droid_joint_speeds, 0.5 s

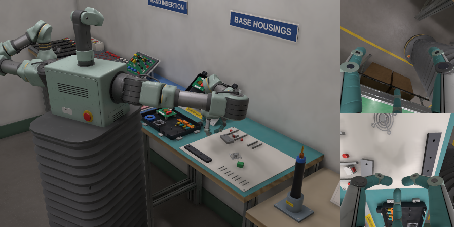R joints 68 75 -77 121 -132 104 71, 376 -383 852, 0 0 -100, -54 84 0, 23, tips 0 -20 133, 17 10 132, -16 10 132. L joints 113 97 -79 138 -128 151 -72, 219 421 1041, 0 0 -100, 56 -83 0, 142, tips 0 82 147, 71 -41 147, -71 -41 147. Torso joints 329. Base. Camera -1076 -987 1711, 78 44 -44, 48 -88 -2

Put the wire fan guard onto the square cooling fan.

[-0.09, 0.31, 0.04, -0.19, 0.17, -0.21, -0.25, 0.83, 0.000, 0.000, 0.000, 0.000, 0.000, 0.000, 0.000, 0.000, 0.000, 0.00, 0.00, 0.00, 0.00, 0.00, 0.00, 0.00, 0.00, 0.000, 0.000, 0.000, 0.000, 0.000, 0.000, 0.000, 0.000, 0.000, 0.000, 0.000, 0.000, 0.000]
